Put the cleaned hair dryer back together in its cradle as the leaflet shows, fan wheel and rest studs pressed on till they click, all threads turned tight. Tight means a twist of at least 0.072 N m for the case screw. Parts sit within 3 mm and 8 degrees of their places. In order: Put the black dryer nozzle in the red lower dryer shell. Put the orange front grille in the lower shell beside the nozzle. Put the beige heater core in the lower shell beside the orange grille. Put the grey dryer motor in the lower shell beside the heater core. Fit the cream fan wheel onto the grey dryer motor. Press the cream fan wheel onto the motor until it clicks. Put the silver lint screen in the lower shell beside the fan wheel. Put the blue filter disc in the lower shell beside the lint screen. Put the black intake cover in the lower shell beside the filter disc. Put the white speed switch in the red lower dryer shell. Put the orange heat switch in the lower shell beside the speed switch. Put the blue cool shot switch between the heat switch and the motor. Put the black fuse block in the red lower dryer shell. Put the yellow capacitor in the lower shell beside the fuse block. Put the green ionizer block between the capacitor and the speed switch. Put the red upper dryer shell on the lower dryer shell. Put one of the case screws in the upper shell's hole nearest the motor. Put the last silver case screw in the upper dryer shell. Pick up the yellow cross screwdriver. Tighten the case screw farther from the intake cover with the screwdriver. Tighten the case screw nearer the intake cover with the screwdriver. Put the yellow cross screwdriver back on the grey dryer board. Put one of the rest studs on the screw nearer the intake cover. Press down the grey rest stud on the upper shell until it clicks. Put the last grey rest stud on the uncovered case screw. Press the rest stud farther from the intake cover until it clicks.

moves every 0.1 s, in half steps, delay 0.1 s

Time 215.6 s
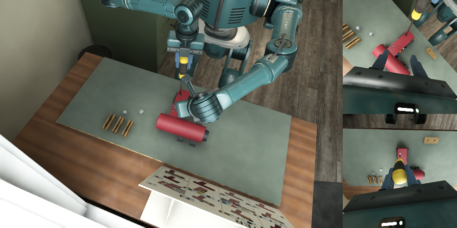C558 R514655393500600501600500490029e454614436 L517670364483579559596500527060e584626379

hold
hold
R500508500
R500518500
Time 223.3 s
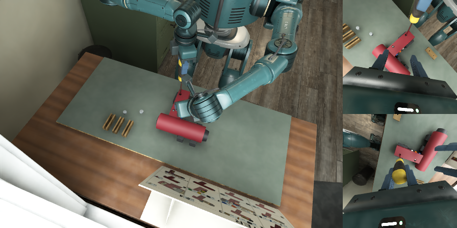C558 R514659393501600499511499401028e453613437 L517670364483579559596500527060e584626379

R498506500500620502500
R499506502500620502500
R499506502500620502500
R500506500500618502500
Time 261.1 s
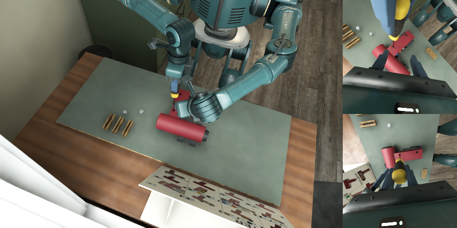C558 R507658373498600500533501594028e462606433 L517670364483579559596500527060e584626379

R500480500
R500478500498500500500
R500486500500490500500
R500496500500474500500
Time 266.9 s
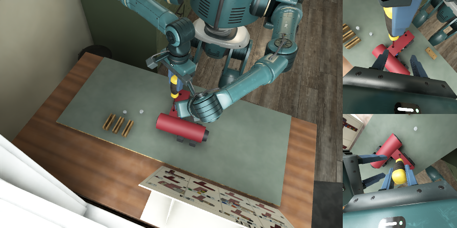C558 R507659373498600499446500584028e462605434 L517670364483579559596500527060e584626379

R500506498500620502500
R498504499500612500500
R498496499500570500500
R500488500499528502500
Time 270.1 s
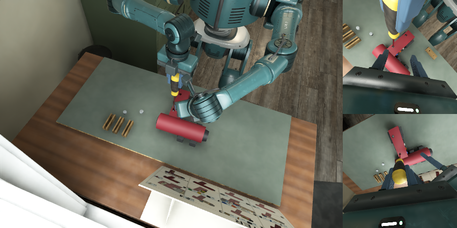C558 R507655373499600500592501460028e461616430 L517670364483579559596500527060e584626379

hold
hold
hold
R500508500
R500516502
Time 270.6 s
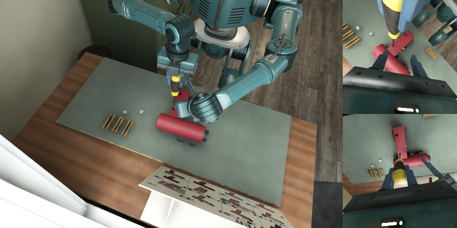C558 R508655373499600500596501471028e461617430 L517670364483579559596500527060e584626379

R500522502
R500520500
R500512500500510500500
R500508500500526500500
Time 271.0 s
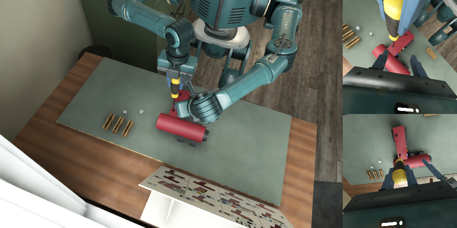C558 R508659373499600500596501471029e460619430 L517670364483579559596500527060e584626379

R500508498500562500500e497492505
R500508498500596500500
R500508500500614500500
R498508500500618498500
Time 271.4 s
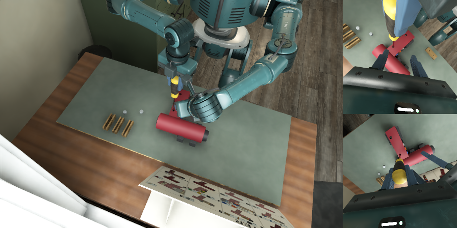C558 R508659373499600500576500435028e460617430 L517670364483579559596500527060e584626379

R498508500500618498500
R500508500500620500500
R500508500500620500500
R500508500500620500500
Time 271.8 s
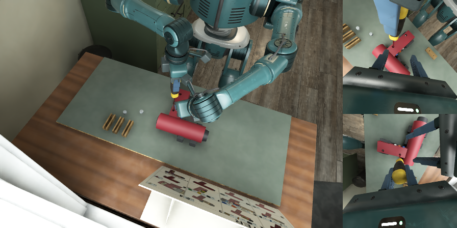C558 R507659373500600499501499400028e460615431 L517670364483579559596500527060e584626379

R500508498500618500500
R500506498500618500500e501486504
R500506500500620500500
R500506500498620500500
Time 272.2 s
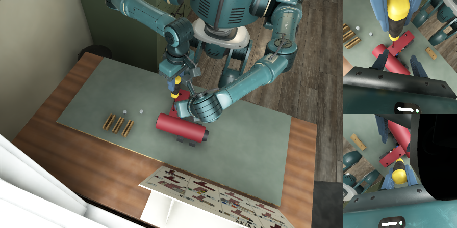C558 R507659373500600499425499434028e460613432 L517670364483579559596500527060e584626379

R500506500498618500500
R500506498500620500500
R500506498500620500500
R500506498500618500500e507480502
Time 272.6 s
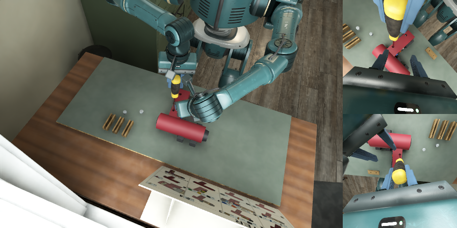C558 R507659374499600498401499514028e460610433 L517670364483579559596500527060e584626379

R500506498498618500500
R500506498498620500500
R500506498500622502500
R500506498500620500500
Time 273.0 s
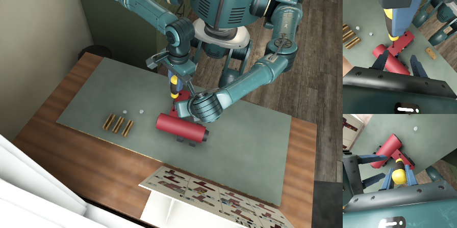C558 R507659374499600499437500577028e461607433 L517670364483579559596500527060e584626379

R500506498500618502500
R500504498500612502500
R498496499500572500500
R498488500500528500500
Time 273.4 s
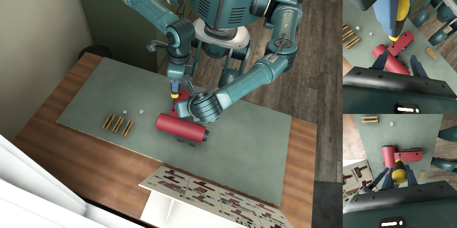C558 R507659373498600500527501596028e463604434 L517670364483579559596500527060e584626379

R498480500
R502478500499498502500
R502486500498490500500
R500494500500476500500
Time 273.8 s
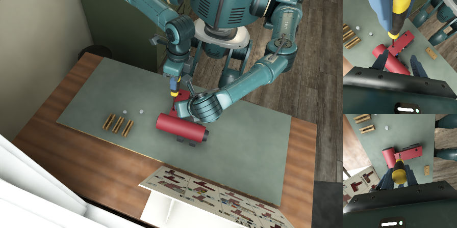C558 R507656373498600499538501593028e463602434 L517670364483579559596500527060e584626379

R498500500502438500500
R500500500500402500500
R500500500500388500500
R500500500500384502500
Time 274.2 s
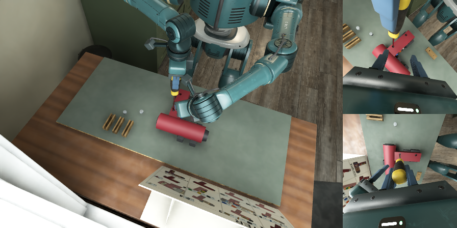C558 R507655373498600499496501600028e463604434 L517670364483579559596500527060e584626379

R500500500500382500500e496510499
R500500502500384500500
R500500502500384500500
R500500500500382500500
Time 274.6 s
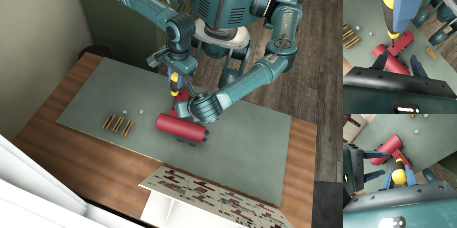C558 R507655373498600498422500563028e462606433 L517670364483579559596500527060e584626379

R500500500500382500500
R500500500500384500500
R500500500500382500500
R500500500500382500500
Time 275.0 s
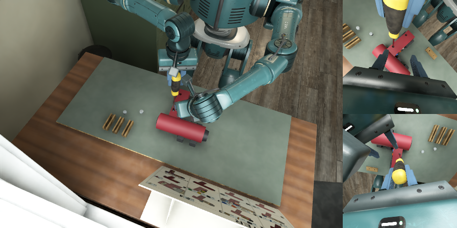C558 R507655373499600498401499483028e461610432 L517670364483579559596500527060e584626379

R498500500500382500500
R500500500500382500500e500506498
R500500498500384500500
R501498498500382500500
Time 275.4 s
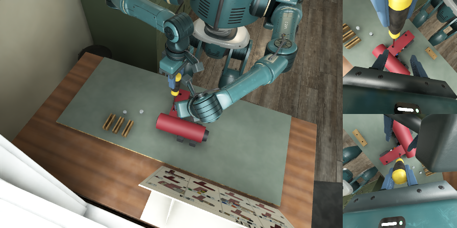C558 R507655373500600499449499414028e460613432 L517670364483579559596500527060e584626379

R500500500500382500500
R500500500500382500500
R500500500500384500500
R500500500500382502500
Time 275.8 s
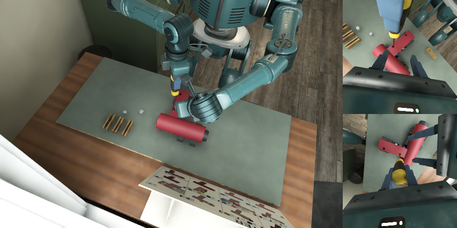C558 R507655373500600500532500405028e460615431 L517670364483579559596500527060e584626379

R500500500500380500500
R500500500500390500500
R500500500500430500500
R502500500500472500500
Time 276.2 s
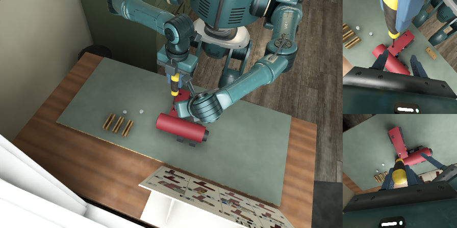C558 R507655373500600500591501460028e461617430 L517670364483579559596500527060e584626379

hold
hold
hold
R500508500
R500518502
